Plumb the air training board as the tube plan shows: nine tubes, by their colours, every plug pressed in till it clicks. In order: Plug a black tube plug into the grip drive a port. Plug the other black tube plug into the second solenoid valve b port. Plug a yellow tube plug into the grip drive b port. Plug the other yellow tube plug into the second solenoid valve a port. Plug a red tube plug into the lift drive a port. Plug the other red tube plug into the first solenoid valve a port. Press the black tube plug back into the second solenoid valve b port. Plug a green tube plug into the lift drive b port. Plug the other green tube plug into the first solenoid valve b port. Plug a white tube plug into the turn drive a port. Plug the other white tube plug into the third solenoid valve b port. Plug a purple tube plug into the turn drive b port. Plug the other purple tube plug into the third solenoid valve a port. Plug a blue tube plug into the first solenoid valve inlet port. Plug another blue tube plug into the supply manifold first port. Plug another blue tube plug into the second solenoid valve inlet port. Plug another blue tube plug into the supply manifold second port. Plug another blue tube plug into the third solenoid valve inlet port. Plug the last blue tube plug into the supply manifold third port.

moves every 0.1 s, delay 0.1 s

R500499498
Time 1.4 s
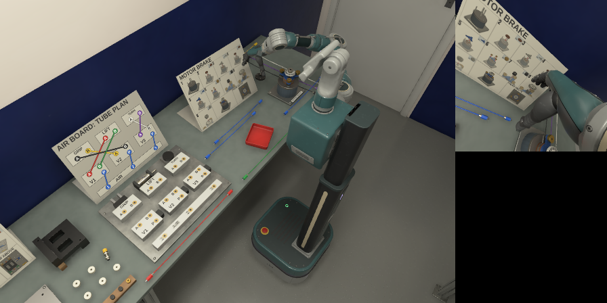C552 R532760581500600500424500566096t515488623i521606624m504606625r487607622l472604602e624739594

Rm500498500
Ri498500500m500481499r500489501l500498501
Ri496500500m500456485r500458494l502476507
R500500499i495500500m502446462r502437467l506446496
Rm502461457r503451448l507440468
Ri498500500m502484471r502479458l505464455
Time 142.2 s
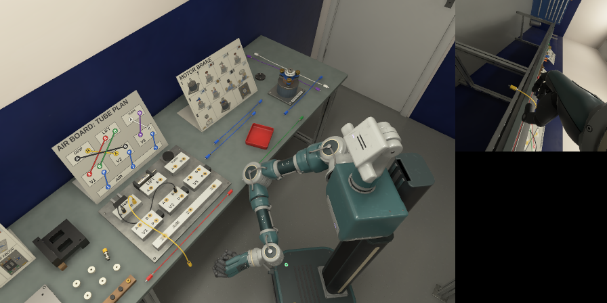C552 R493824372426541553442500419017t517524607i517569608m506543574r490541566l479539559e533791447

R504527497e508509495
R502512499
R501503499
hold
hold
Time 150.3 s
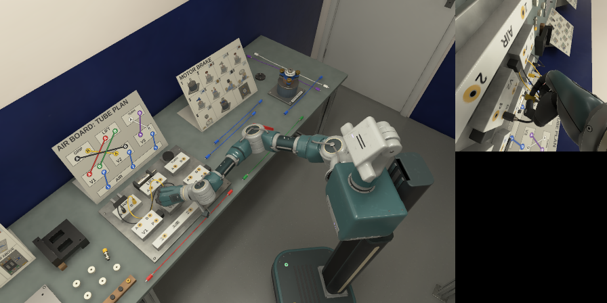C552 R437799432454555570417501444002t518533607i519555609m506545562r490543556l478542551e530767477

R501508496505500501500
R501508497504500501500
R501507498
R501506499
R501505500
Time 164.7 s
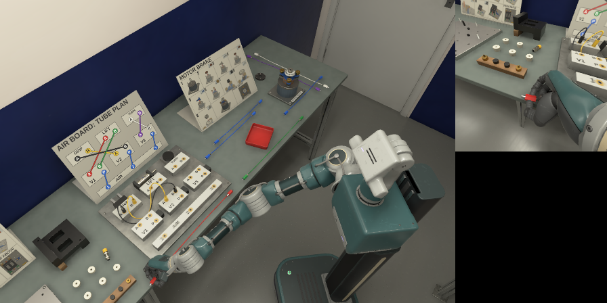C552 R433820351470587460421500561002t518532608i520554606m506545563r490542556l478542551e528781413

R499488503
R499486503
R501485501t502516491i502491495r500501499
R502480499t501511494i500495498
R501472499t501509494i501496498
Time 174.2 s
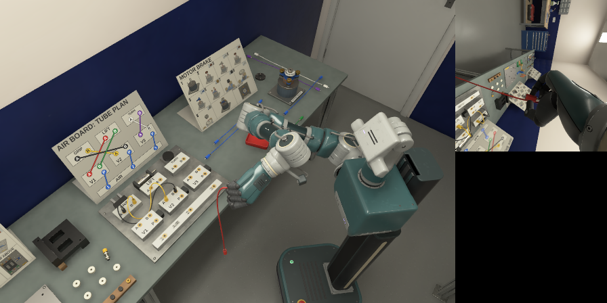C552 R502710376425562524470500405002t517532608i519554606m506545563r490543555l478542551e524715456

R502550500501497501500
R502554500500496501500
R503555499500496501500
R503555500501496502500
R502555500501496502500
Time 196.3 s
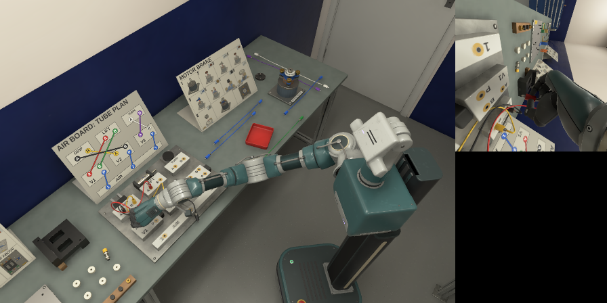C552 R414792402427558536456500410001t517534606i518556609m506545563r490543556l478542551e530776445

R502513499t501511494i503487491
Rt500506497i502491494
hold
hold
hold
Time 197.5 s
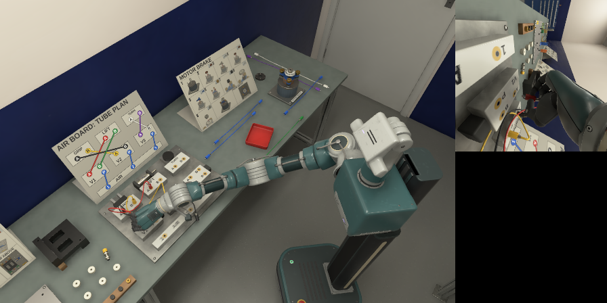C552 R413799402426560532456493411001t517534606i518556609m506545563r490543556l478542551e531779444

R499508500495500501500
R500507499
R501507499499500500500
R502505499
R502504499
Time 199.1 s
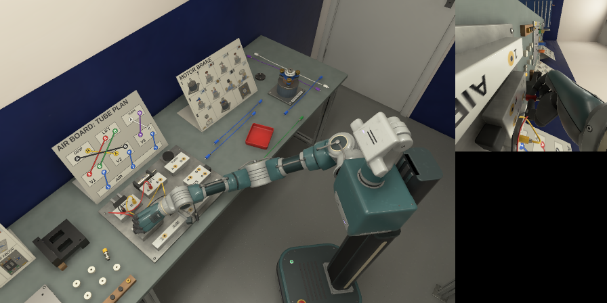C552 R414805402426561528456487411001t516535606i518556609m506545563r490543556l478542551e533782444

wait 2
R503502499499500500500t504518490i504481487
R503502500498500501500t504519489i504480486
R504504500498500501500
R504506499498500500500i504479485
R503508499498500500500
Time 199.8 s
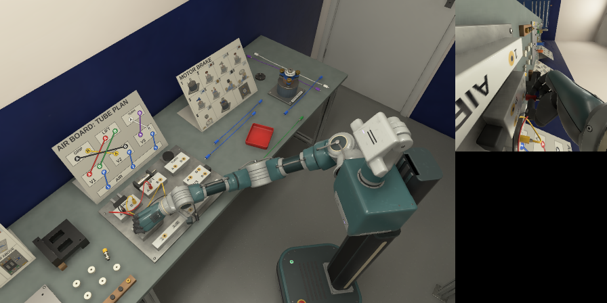C552 R414805402425560527456485411001t516535606i519557610m506545563r490543556l478542551e534783445

R503510500
R503511500499500500500
R503512500499500500500
R503513500
R502515500
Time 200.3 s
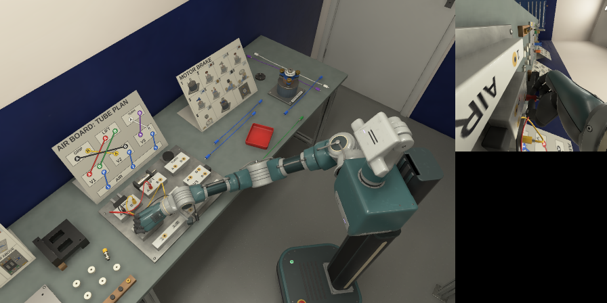C552 R414805402424560524457481412001t514535606i519557610m506545563r490543556l478542551e535784445

hold
hold
R503506499
R503504499
R503503499
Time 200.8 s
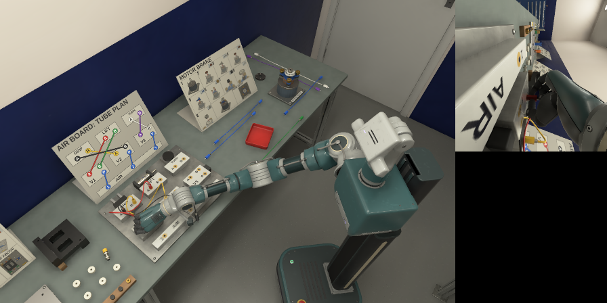C552 R414807402424560524457481412001t514535606i519557610m506545563r490543556l478542551e535784445

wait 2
R502501499t505517490i504481486m500500501r500500501l500500501
R501499499500500500500t504507497i501493493m500499505r500499502
Rt503495500i499507497m500501507r500498505l501498504
Rt502491501i499512498m500499509r500498509l501497507
Rt502489501i499513499r500498508l501498506
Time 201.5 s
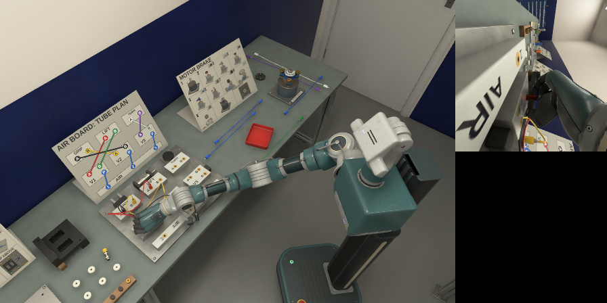C552 R414807402424560525457481412002t516534605i518558608m506544567r490542558l478541553e535784445

Ri499507500m500499504r500499507
Rt500498500l501500502
R503498499r500501503
R513493495i500499501l500500501
R523485492
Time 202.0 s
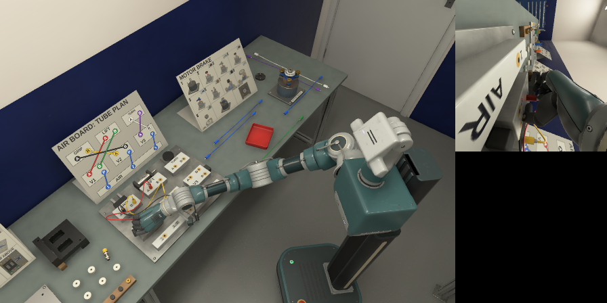C552 R414806401424560524457481412017t517524606i517570607m506543574r490540568l479539559e535784445

R526468491r500500499
R521450493r500500498
R516438495
R513434495
R514434493499500497500r500500499
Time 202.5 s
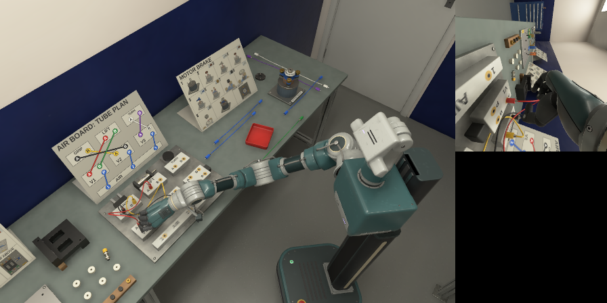C552 R424788398424560524457481412016t517525606i517569608m506543574r490540567l478539560e537786449

R517434490497500494500
R524439483494500488500
R532446476491500482500e480465484
R538458470489501476500e481459491
R540469469487501473500e483459493
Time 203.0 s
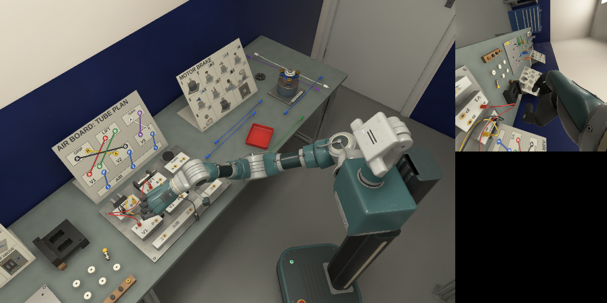C552 R435757391434573519454481413016t517525606i517569608m506543574r490540566l478539560e528772446

R539478469486501471500e487462494
R539482468486501471500e490466494
R539483469486501471500e491468493
R539483469486501471500e494473494
R539484469486501471500e496478494
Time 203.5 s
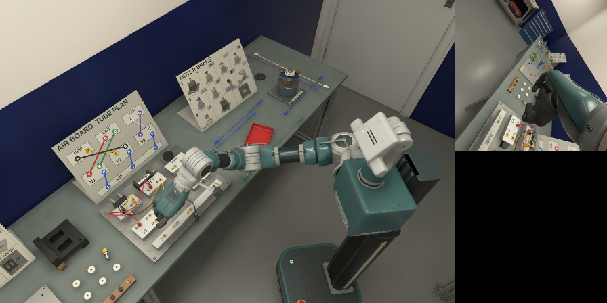C552 R457746375478598499444487418016t517525606i517569608m506543574r490540566l478539560e521753443

R538485469486501471500e497483492
R536487469486501472500e499492490
R534487471487501474500e500495494
R528490477489500480500e500499496
R521493484492500485500e500503493
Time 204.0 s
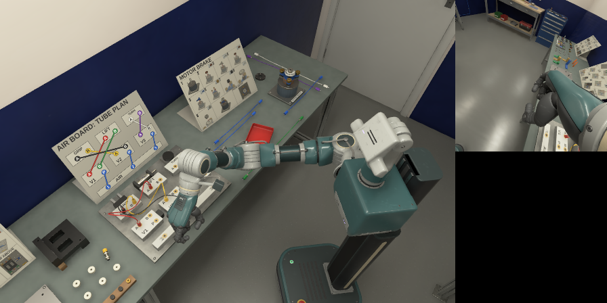C552 R478738359527593476439497421016t517525606i517569608m506543574r490540566l478539560e520746439

R512497491
R505499496499500497500
hold
hold
B500501498
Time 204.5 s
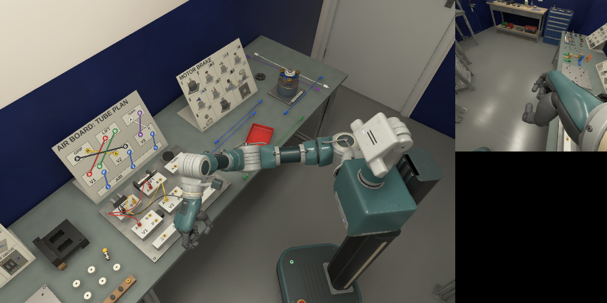C552 R484736354539587469438500421016t517525606i517569608m506543574r490540566l478539560e520747437

B500503494
B500506487
B500510479
B500513472
B500516465
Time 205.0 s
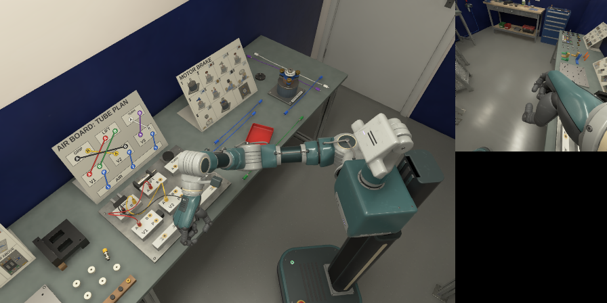C552 R483736357538587468436500423016t517525606i517569608m506543574r490540566l478539560e522747439

B500519459
B500522452
B500524447
B500527441
B500529436
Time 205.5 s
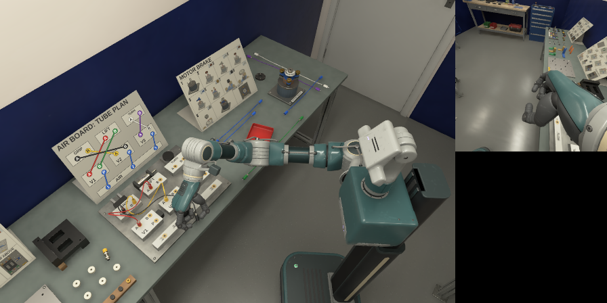C552 R479736369533587463425500434016t517525606i517569608m506543574r490540566l478539560e530747444

B501532431
B501533427
B501535422
B501537419
B501538416
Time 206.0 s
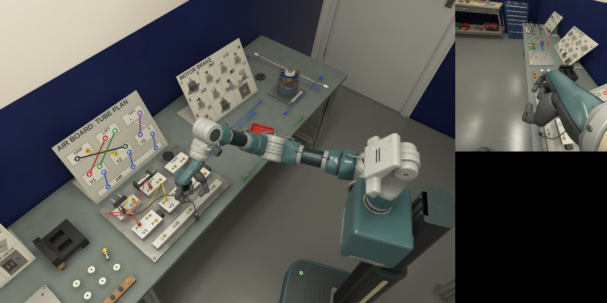C552 R476736390522587456411500455016t517525606i517569608m506543574r490540566l478539560e545747450

B502539415
B502540413
B502541412
B501540411
B501540412
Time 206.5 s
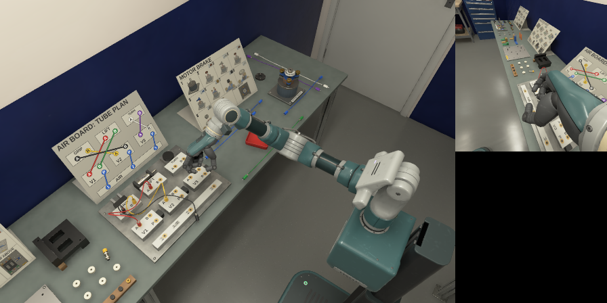C552 R481736416508587451401500485016t517525606i517569608m506543574r490540566l478539560e564747451

B502540412
B502539414
B502538416
B501537418
B501536421
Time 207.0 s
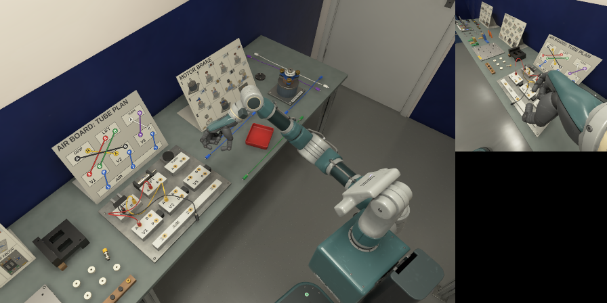C552 R493736439492587451401500516016t517525606i517569608m506543574r490540566l478539560e583747447

B501534425
B501532429
R499500499 B500530434
B500528439
B500526444
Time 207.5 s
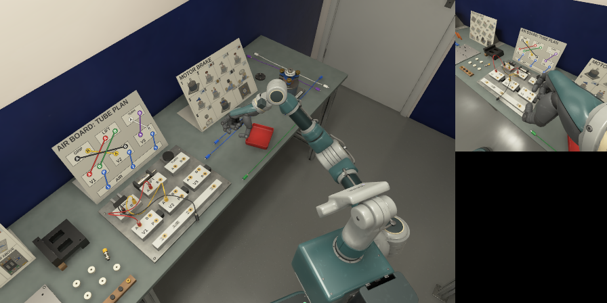C552 R509736455479587455409500542016t517525606i517569608m506543574r490540566l478539560e598747438

B500523450
B500520456
B500517463
B500514470
B500510477
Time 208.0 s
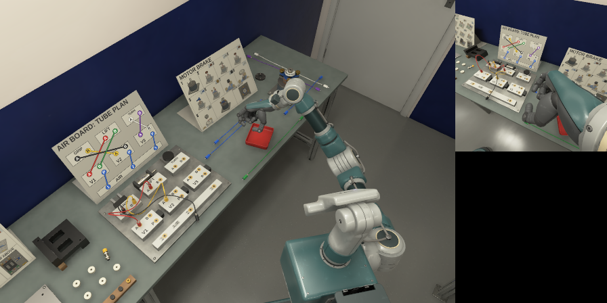C552 R521736463472587459418500557016t517525606i517569608m506543574r490540566l478539560e606747431

B500507484
B500504491
hold
hold
R499514498
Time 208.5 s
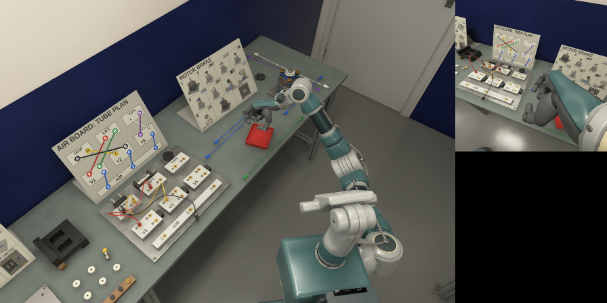C552 R525736465470587461421500561016t517525606i517569608m506543574r490540566l478539560e608747429

R499530498
R499546499
R499552498
R499557498
R499557498
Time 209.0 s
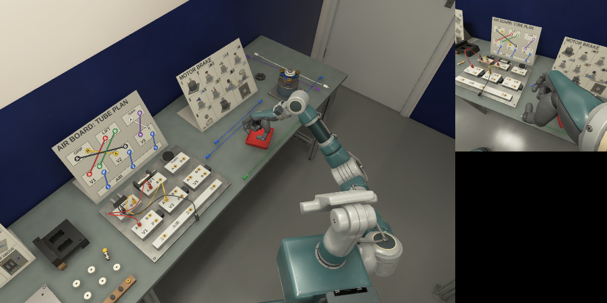C552 R525752464470587461421500561016t517525606i517569608m506543574r490540566l478539560e611758426

R499557498500501500500
R499557497
R499558498
R499557499
R499557499
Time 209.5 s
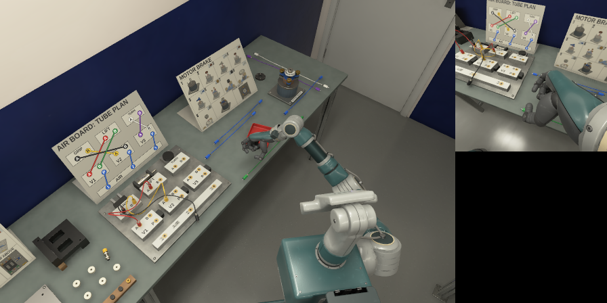C552 R525782464469587461421500562016t517525606i517569608m506543574r490540566l478539560e615776419

R500554498
R500545498
R499533498
R498518498
R499507499
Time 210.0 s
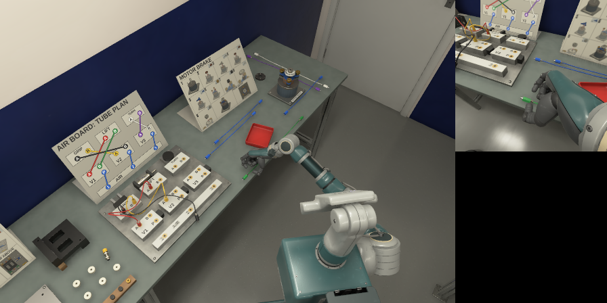C552 R525807464469586461421500562016t517525606i517569608m506543574r490540566l478539560e616787412

hold
R500499499
hold
hold
hold
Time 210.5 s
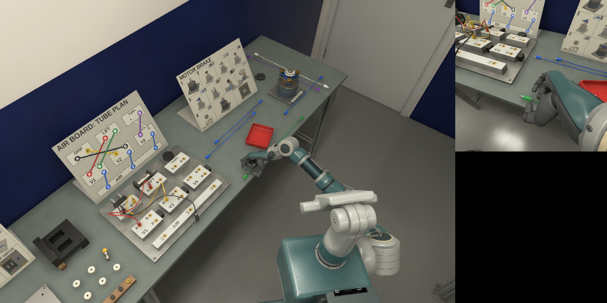C552 R525809464469587461421500562016t517525606i517569608m506543574r490540566l478539560e615787412

R499485499e502492506
R499469499
R499452499
R499443497501499500500
R503438491507496500500
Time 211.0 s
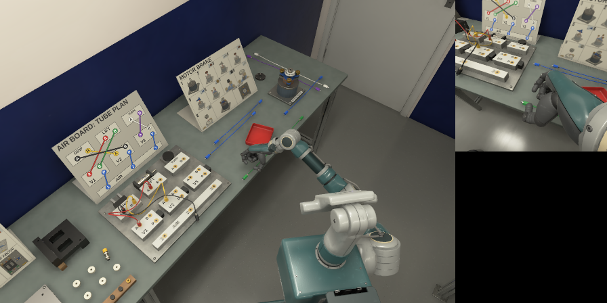C552 R525795464469587461421500562016t517525606i517569608m506543574r490540566l478539560e616783415

R507440482513491501500
R512454473519486501500
R514471468523483502500
R516483466525482502500
R516486465525481502500
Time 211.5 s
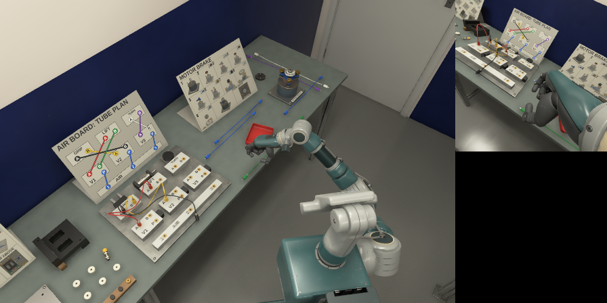C552 R530772453473595483411482541016t517525606i517569608m506543574r490540566l478539560e623776418

R516487465525481502500
R515488465525481502500
R516489465525482502500
R516488466525482502500
R516489467524482501500
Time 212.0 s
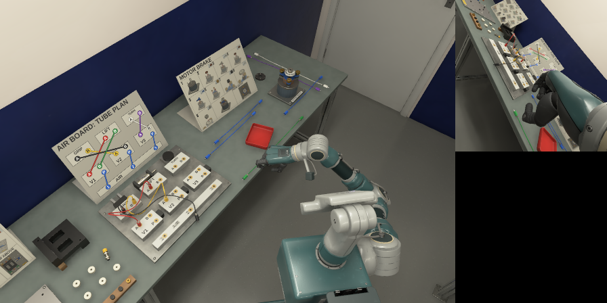C552 R539766437469593518405469499016t517525606i517569608m506543574r490540566l478539560e636778413

R515490470522484501500
R511492476518487501500
R508494482513490501500
R503497490507494500500
R501499496502498500500
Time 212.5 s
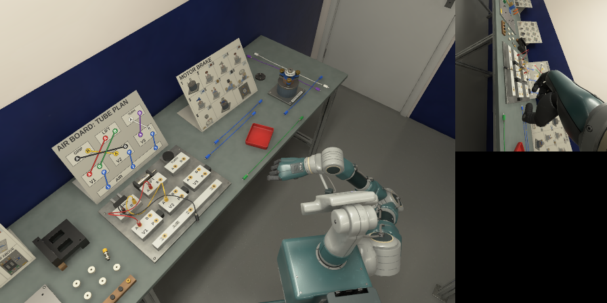C552 R545761425460583539410473466016t517525606i517569608m506543574r490540566l478539560e646779408

hold
hold
B500501500
B500509509
R498500499 B499523524
B497540542
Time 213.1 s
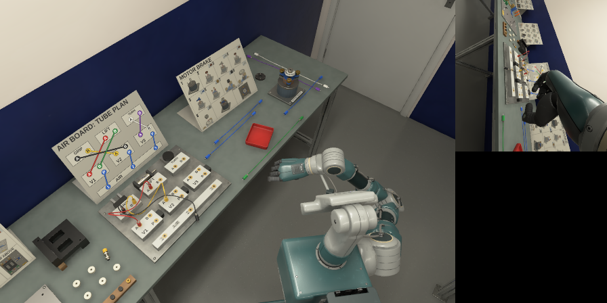C552 R545761425459583539410473465016t517525606i517569608m506543574r490540566l478539560e645779408

B495552554
B494557560
B494555558
B496548550
B497535537
